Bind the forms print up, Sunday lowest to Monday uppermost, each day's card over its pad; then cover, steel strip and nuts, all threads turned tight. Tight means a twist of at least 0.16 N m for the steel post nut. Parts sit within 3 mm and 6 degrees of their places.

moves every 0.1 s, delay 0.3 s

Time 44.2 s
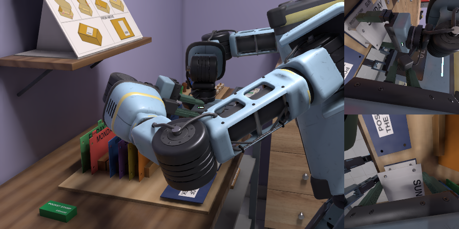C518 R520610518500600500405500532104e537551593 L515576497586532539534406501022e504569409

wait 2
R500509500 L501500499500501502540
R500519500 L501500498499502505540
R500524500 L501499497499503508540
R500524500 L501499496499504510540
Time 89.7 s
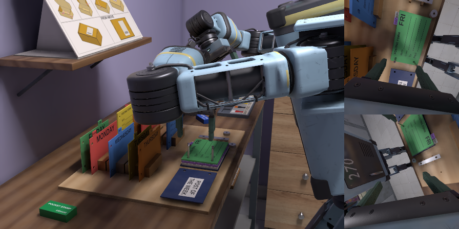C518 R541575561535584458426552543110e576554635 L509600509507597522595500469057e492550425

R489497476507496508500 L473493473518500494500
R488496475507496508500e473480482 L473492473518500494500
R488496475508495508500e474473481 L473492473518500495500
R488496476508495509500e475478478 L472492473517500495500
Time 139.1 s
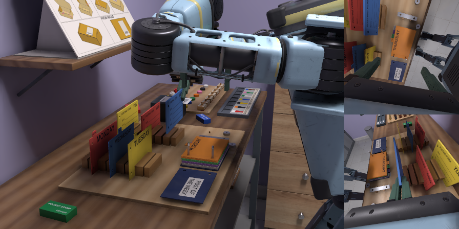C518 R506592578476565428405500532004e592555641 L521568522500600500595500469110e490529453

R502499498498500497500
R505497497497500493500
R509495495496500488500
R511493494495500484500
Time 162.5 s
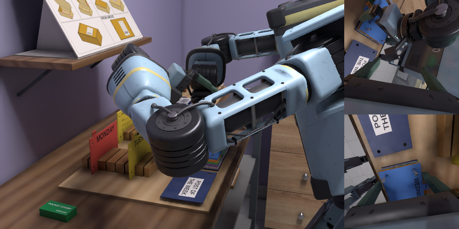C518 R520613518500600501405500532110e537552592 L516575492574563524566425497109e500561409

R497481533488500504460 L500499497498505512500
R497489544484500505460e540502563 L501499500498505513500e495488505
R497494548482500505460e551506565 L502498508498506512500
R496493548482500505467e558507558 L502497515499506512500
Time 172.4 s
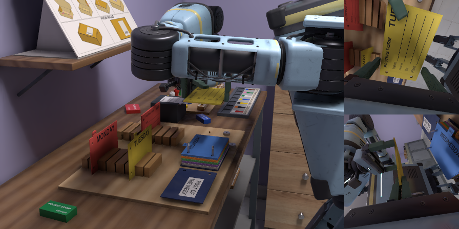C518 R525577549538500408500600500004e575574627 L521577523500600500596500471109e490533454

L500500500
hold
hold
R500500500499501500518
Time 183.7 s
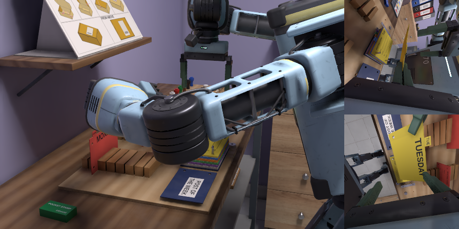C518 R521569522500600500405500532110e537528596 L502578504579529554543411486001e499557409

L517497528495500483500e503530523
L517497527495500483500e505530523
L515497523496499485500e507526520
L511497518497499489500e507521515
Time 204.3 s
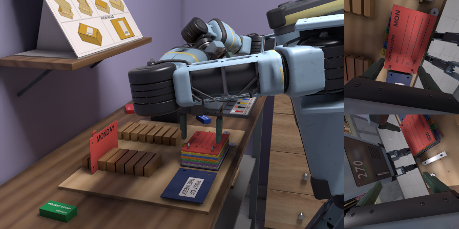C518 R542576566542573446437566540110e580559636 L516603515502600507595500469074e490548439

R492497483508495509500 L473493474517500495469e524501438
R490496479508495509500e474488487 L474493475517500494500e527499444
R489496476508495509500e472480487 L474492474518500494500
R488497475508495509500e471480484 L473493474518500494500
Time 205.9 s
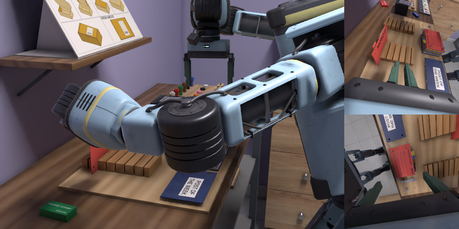C518 R524569529500600500405500532110e541528604 L453593489524564573595500468014e503555401

R500500500 L482506512
L493505508
L498502504
hold
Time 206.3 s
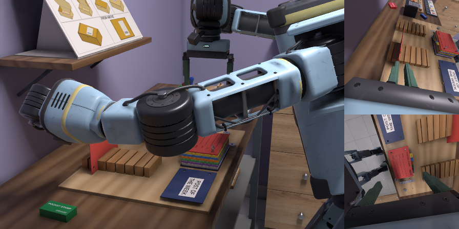C518 R524569529500600500405500532110e541528603 L441595494524564573595500468014e496556417

L500501501500500500500
hold
hold
hold
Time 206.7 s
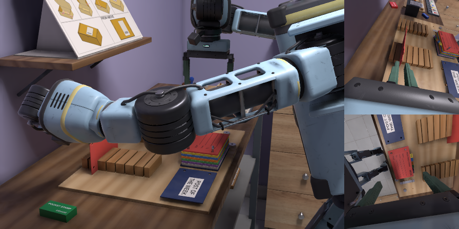C518 R524569529500600500405500532110e541528603 L441596495524564573595500468014e495556419

L502505506
L505511513
L507516518500499500500
L506518519e499506506
L504514514
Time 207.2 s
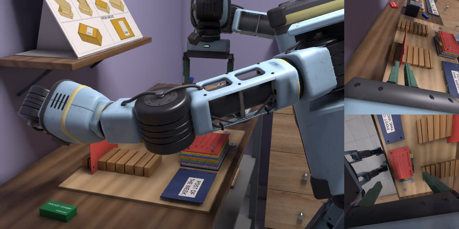C518 R524569529500600500405500532110e541528603 L441597496524564573595500468014e495558420

L502507508
L501502503
L501501501
hold
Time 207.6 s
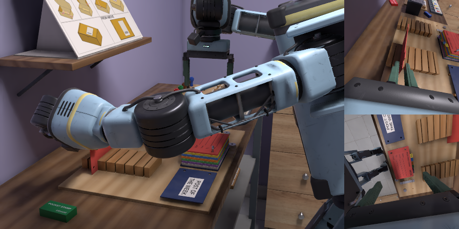C518 R524569529500600500405500532110e541528603 L444604503523564573595500469014e495560422

L500500500500500500485
hold
hold
hold
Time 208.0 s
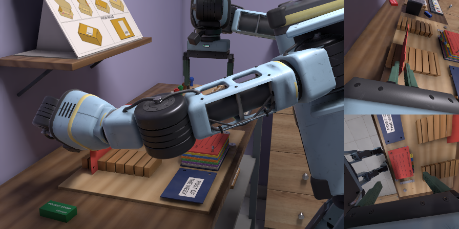C518 R524569529500600500405500532110e541528603 L444604504523564573595500469014e495560422

L500492500
L500478500
L500469500
L500470499
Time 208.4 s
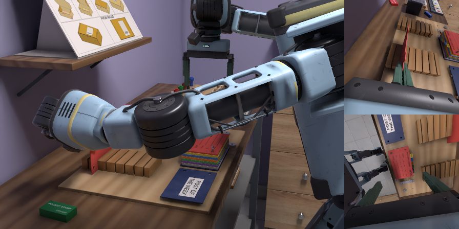C518 R524569529500600500405500532110e541528603 L444603504523564573595500469001e495560422

L500478499
L500490500
hold
hold
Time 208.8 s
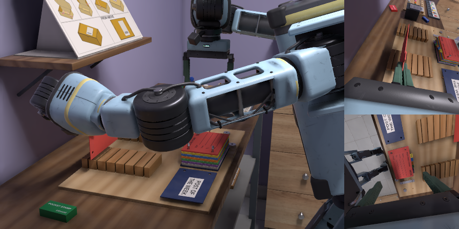C518 R524569529500600500405500532110e541528603 L444591504523564573595500469001e494555420

hold
hold
L506498499498500496500
L514497498497500492500
L522495497496500488500e501495493
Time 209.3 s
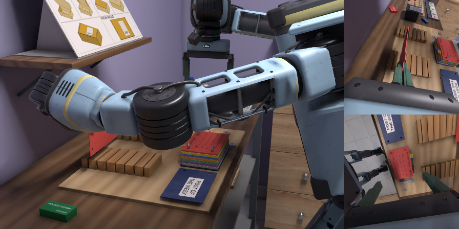C518 R524569529500600500405500532110e541528603 L444590504523564573595500469001e494555420

L528494496495500485500e501494492
L531492495495500483500
L532492495495500482500
L532493496494501482500
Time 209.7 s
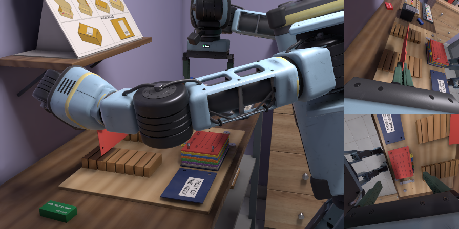C518 R524569529500600500405500532110e541528603 L453588503534564569594482470001e495553417

L531492496494501482500
L531492496494500482500
L531492496495500482500e503499492
L531491496495501482500e503498492
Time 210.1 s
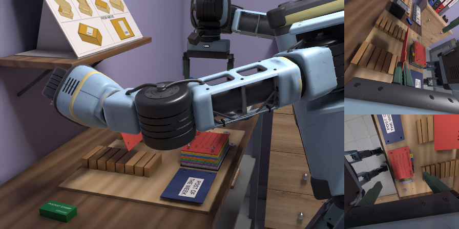C518 R524569529500600500405500532110e541528603 L467585501551558563585455473001e496553414

L531491496495501482500
L531491498494500482500
L530492501494500483500
L528494510495501483500
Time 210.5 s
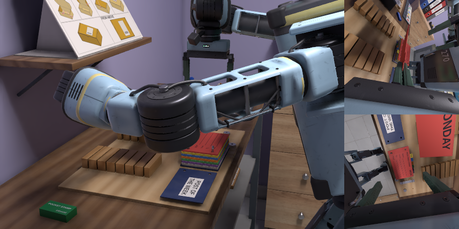C518 R524569529500600500405500532110e541528603 L483581499567546558567429478001e497553411

L526496518495501482500
L526497524495500482500
L526496525495500483500e500521516
L525496525495500483500e503529518
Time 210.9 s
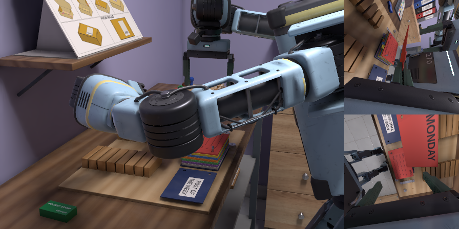C518 R524569529500600500405500532110e541528603 L494579503577533555548414484001e498556412

L525497525495500483500e505530519
L525497526495500482500e506531519
L524496525495500483500e508530519
L520498522495500485500e509527517
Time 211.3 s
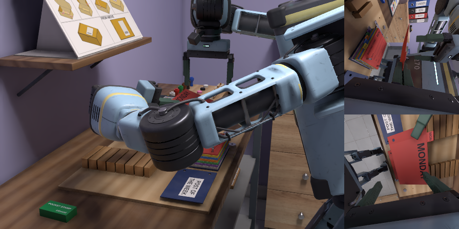C518 R524569529500600500405500532110e541528603 L505577514583517553524403492001e499567419

L516497517496500489500e508521514
L509499509498500493500
L503499503
hold
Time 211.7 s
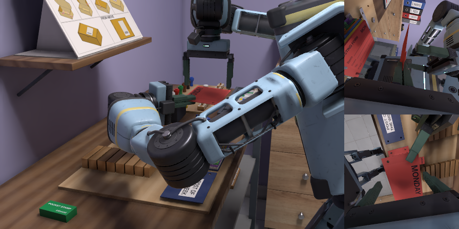C518 R524569529500600500405500532110e541528603 L514576523586502552502400500001e502578427

hold
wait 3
R500505501500501500500
R500511502
R501514503500501500500
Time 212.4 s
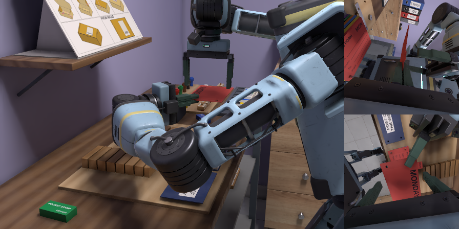C518 R524569529500600500405500532110e541528603 L515576524586500552500400500001e503579427

R501515502
R500514501500501500500
R500511500
hold
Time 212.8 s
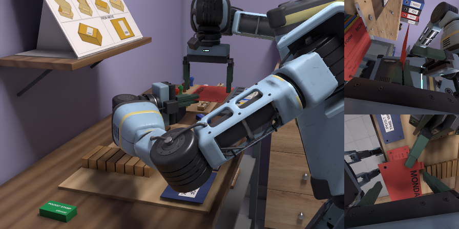C518 R524574530500600500406500534110e541531604 L515576524586500552500400500001e503579427

hold
R500500500500500500484
hold
hold
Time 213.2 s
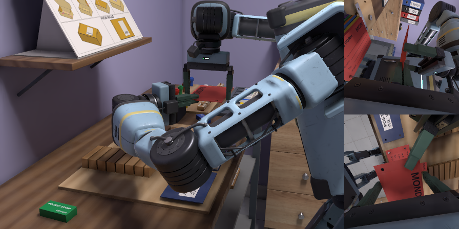C518 R524578530500600500406500534110e541533604 L515576524586500552500400500001e503579427

hold
L501500500500500500521
hold
hold
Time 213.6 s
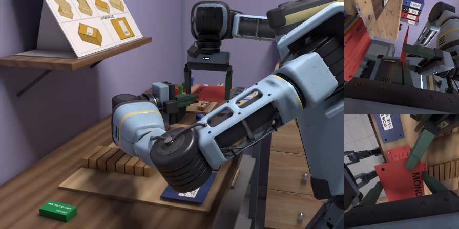C518 R524578530500600500406501534104e541533604 L515576524585500552500400500001e503579427

hold
L498500499
L491500494e501503501
R500501500 L483500488500500501500e502504500
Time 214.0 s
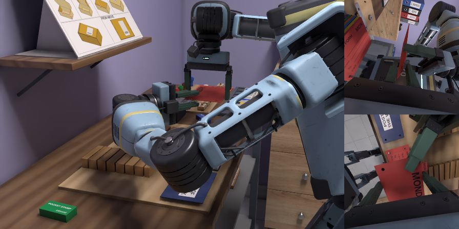C518 R524578530500600500406500534104e541533604 L515576524585500552500400500022e503579427

R500507499 L480500480500501503500
R500515499 L483499473499503506500
R500530498500499500500 L496500469498505510500
R499542498 L511500467498506514500
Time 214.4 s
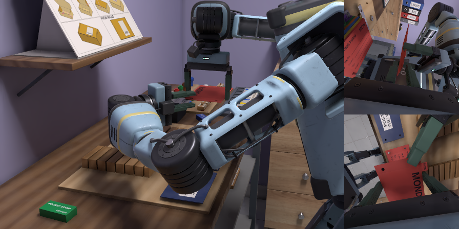C518 R524578530500600500406500534104e541534604 L510576520586501552501400500022e503580426

R499547498500499500500e500523499 L518500466498507517500
R499543498 L518500468498507516500
R500532499500499500500 L513500476499505512500
R500520500 L508500484499504508500
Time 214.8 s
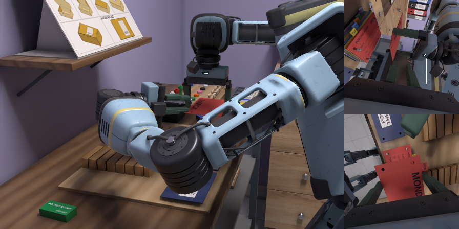C518 R524593529501600500406501533104e541543604 L510576506588517545518402502022e503574415

R499510500 L504500492
hold
R500500500
hold
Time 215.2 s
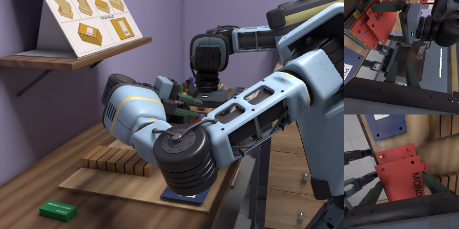C518 R524606529501600500405501532104e541548604 L515576497586533539535406502022e504571409

hold
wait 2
R498500493
R497501486500500501500
R496502484
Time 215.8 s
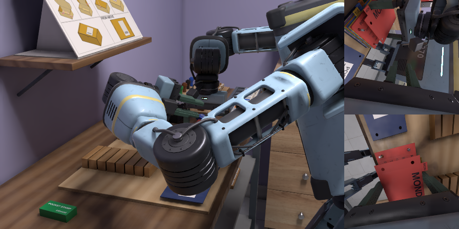C518 R523606529501600500405501532104e541548604 L515576497587532538534406502022e504571409

R497504486500501500500
R498506492500501500500
R499507497
R500506500
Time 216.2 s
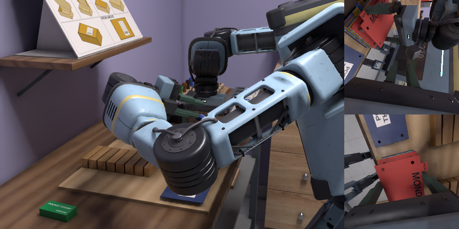C518 R522607523500600500406500533104e539549598 L515576497587532538534406502022e504571409

R500505500
R500503500
hold
hold
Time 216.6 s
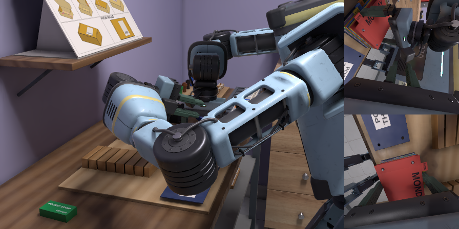C518 R522610522500600500406500533104e539551597 L515576497587532538534406502022e504571409

R500503500 L500501500498498502540
R500505500 L500503501495495503540
L500506501491492505540
R500501500500500500510 L499508501489489506540
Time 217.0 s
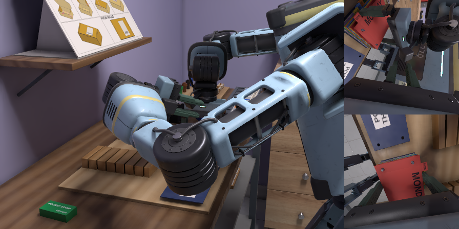C518 R522610522500600500406500533104e539551597 L515576497586534539535406503031e504571409

L499508501488488507540
L499508501487488508536e501485489
L498508501487489508500e500485490
R500499500 L498509500488489507500
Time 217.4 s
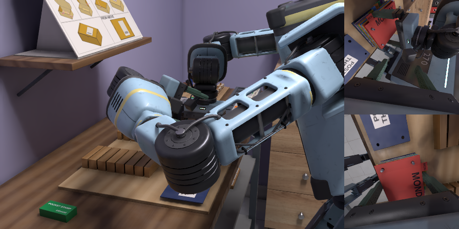C518 R522611522500600500406500533104e539552597 L515579497576547545541412523088e505567404

R501492501 L498510499488488507500
R501484504 L498508499488488508500
R504483517 L498508499487489507500
R508487531 L498508500487488507500
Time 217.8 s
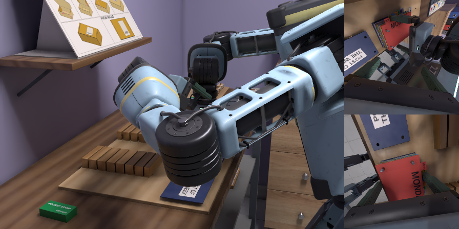C518 R522610522500600500406500533110e539551597 L514583497561564546545424547110e505561400

R512494542e521492539 L498508500488488508500
R513500548500499500500e528494543 L499508499488489507500
R514503550e534497544 L498507498487489507500
R514504550 L498507498487489508500
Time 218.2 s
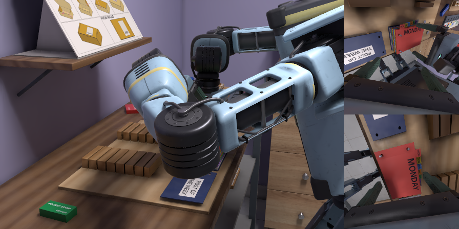C518 R525604534500600500406500533110e545547609 L513587497545579542542440568110e504557400

R513507545 L498508498488488508500
R510512538 L498508498488488507500
R506519524 L499507497487488507500
R503523510 L498507497487489507500
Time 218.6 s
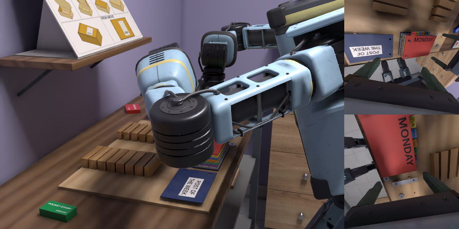C518 R532606556500600500405500532110e561547627 L513590496528590532534459584110e502554403

R501517503 L498507497488489507500
R499508500 L498506497488488507500
L499505497488488508500
R500501500 L500506497488488507500
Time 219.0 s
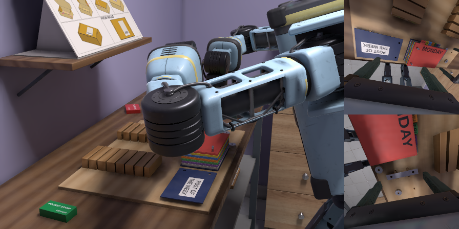C518 R534614562500600500405500532110e568551631 L512593495513597518522479595110e498553410

L500504498490487505500
L502502500494485503500
L503500501497483501500
L504498501499482500500e498497505
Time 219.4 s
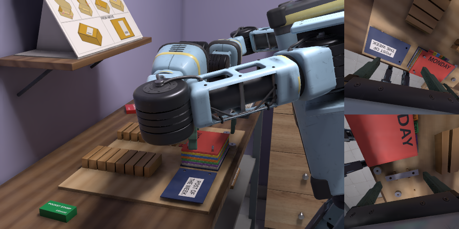C518 R534615562500600500405500532110e567551631 L512595494501600502504498600110e494551419

L505498502500482500500
L505498502500482500500
L504498502500482500500
L504498502500482500500
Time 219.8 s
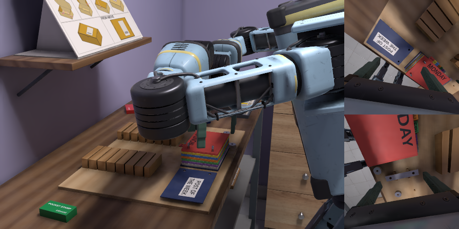C518 R534615562500600500405500532110e567551631 L513595494500600500477500597110e493551422

L505499502500482500500
L505498502500482500500
L505498502500482500500
L504500502500482500500
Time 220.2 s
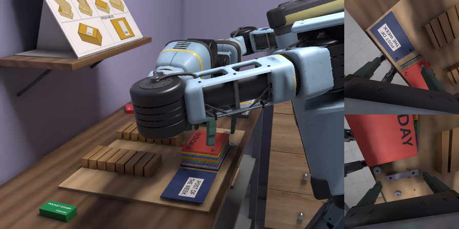C518 R534615562500600500405500532110e567551631 L515594495500600500451500587110e493552423

L502506500500482500500
L499513499500482500500
L497522497501482500500
L495528496501482500500e506513489
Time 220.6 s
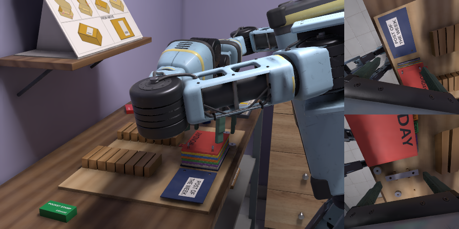C518 R534615562500600500405500532110e567551631 L517595496500600500429500570110e493553425

L495527496500484500500e507516491
L495523497500487500500e513533494
L496521498500490500500e518544496
L498519498500493500500e515533497
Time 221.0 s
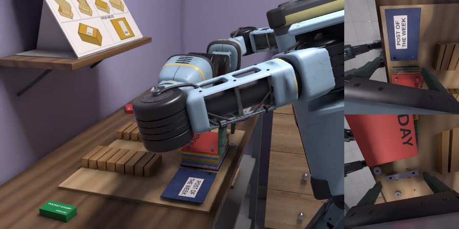C518 R534615562500600500405500532110e567551631 L515607494500600500412500547110e495559421

L499513499500496500500e508515497
L500507500e503505498
L500503500
hold
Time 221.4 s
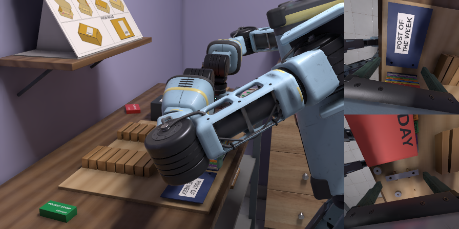C518 R534615562500600500405500532110e567551631 L514613493500600500408500538110e501572419

hold
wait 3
R499506499 L499505499500498500500
R498512498 L498511497500497500500
R498515498 L497514497500497500500
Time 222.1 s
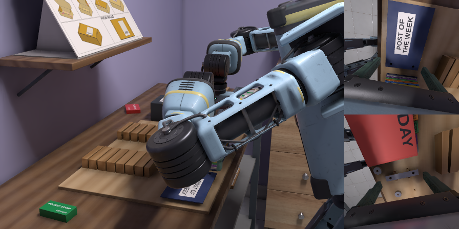C518 R534615562500600500405500532110e567551631 L514614493500600500408500538110e501573419

R498514499 L497514498500497500500
R499511500 L499512499
R500507500 L500508499
L500504500
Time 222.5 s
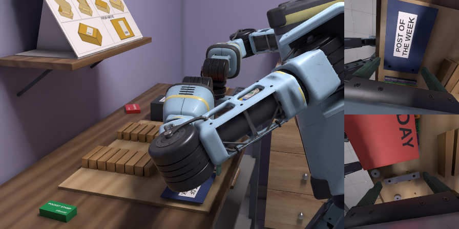C518 R533620562500600500405500532110e567554630 L513619492500600500406500534110e503575417

hold
R500500500
R500500500500500500479 L500500500500500500484
hold
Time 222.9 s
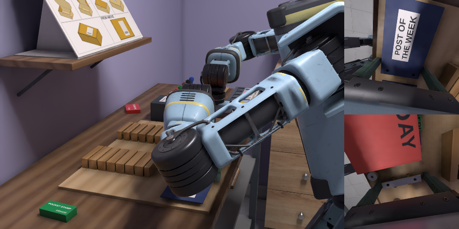C518 R533623562500600500405500532110e567555629 L513622492500600500406500533110e504576417

hold
hold
R500498500 L500498500
R500489500 L500489500500503500500
